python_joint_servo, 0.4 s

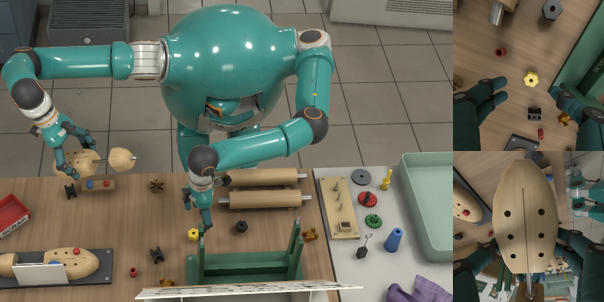R joints -15 85 71 110 -60 99 46, 348 -429 196, 18 41 -90, -91 41 0, 69, tips 0 -45 145, 12 43 146, -12 39 146. L joints 125 15 -72 65 -84 93 92, 488 -152 98, -3 -4 -100, 97 25 -4, 60, tips 0 39 146, 12 -38 147, -12 -38 146. Torso joints 368. Base. Camera 1357 -287 1408, -63 14 -77, 17 98 5
right.servo_j([-0.271, 1.491, 1.243, 1.923, -1.044, 1.725, 0.810])
right.gripper.move(0.069)
right.move_thumb(0.000, -0.045, 0.145)
right.move_index(0.012, 0.043, 0.146)
right.move_middle(-0.012, 0.039, 0.146)
left.servo_j([2.185, 0.264, -1.251, 1.128, -1.470, 1.628, 1.601])
left.gripper.move(0.060)
left.move_thumb(0.000, 0.039, 0.146)
left.move_index(0.012, -0.038, 0.147)
left.move_middle(-0.012, -0.038, 0.146)
torso.move(0.368)
base.move(0.000, 0.000, 0.000)

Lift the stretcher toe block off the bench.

right.servo_j([-0.258, 1.492, 1.248, 1.884, -1.022, 1.736, 0.787])
right.gripper.move(0.054)
right.move_thumb(0.000, -0.014, 0.139)
right.move_index(0.012, 0.018, 0.142)
right.move_middle(-0.012, 0.014, 0.141)
left.servo_j([2.160, 0.185, -1.309, 1.030, -1.507, 1.589, 1.872])
left.gripper.move(0.061)
left.move_thumb(0.000, 0.040, 0.146)
left.move_index(0.012, -0.039, 0.147)
